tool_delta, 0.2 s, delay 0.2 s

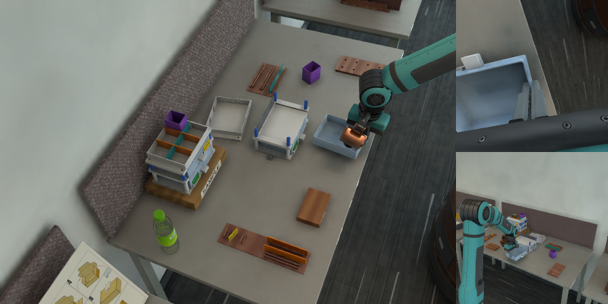R 330 1173 945, 0 100 0, 86 0 -51, 2. Camera 1860, -6 78 62, 100 8 0

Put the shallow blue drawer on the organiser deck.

R479464424500500526498
